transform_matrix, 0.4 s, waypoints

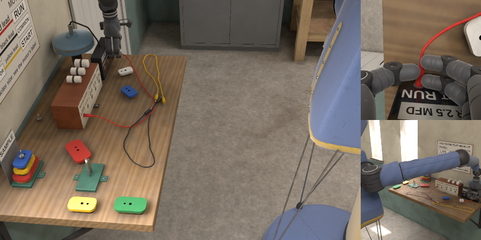R 988 -328 44, -2 0 -100, -21 98 1, 1, tips 0 -13 159, 15 9 161, -15 12 161. Base. Camera 232 1197 1057, 23 -73 -64, -96 -27 -4
matrix: -0.978 -0.206 -0.023 0.988 -0.206 0.978 0.005 -0.328 0.021 0.010 -1.000 0.044; gripper: 0.001; thumb: 0.000 -0.013 0.159; index: 0.015 0.009 0.161; middle: -0.015 0.012 0.161
base: 0.000 0.000 0.000

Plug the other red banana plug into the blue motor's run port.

matrix: -0.978 -0.207 -0.022 0.992 -0.208 0.978 0.004 -0.327 0.020 0.009 -1.000 0.043; gripper: 0.000; thumb: 0.000 0.005 0.147; index: 0.015 -0.006 0.151; middle: -0.015 -0.004 0.152
